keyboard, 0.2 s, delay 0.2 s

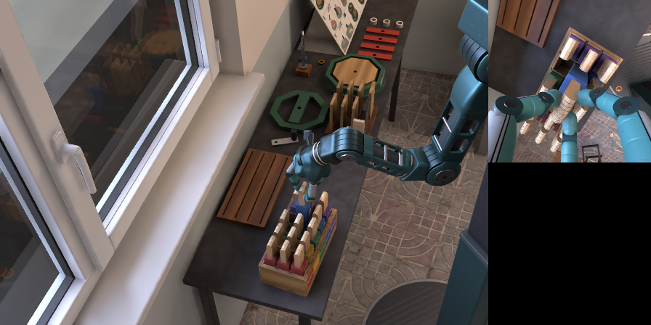R 48 1288 1080, -17 98 8, 89 19 -42, 21, tips 0 -19 152, 16 9 152, -17 10 151. Base. Camera 1527, -7 73 68, 100 9 0

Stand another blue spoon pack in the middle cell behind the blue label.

> a1 f5 x15
